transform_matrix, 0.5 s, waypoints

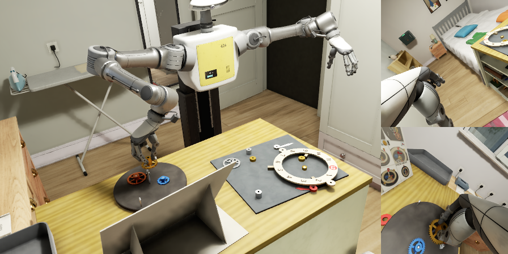R 508 -568 128, -1 1 -100, -7 -100 0, 12, tips 16 33 134, 25 60 135, 7 63 136, -11 46 60. L 520 416 212, 0 0 -100, -100 0 0, 104, tips 9 10 133, 25 -112 135, 7 -113 135, -11 -113 131. Base. Camera 1458 -836 762, -79 38 -48, 48 87 -11
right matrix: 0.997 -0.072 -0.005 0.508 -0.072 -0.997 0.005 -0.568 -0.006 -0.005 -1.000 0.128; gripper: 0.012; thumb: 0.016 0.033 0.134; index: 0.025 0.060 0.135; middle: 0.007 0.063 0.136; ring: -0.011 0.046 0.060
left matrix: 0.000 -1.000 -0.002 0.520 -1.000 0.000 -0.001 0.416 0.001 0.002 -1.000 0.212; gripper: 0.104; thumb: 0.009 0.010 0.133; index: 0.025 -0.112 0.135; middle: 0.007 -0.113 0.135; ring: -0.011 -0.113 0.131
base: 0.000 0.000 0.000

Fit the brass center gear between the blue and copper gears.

right matrix: 0.997 -0.077 -0.005 0.505 -0.077 -0.997 -0.002 -0.581 -0.005 0.003 -1.000 0.109; gripper: 0.000; thumb: 0.015 0.049 0.129; index: 0.024 0.053 0.133; middle: 0.007 0.054 0.132; ring: -0.011 0.045 0.061
left matrix: 0.000 -1.000 -0.003 0.520 -1.000 0.000 0.000 0.416 0.000 0.003 -1.000 0.211
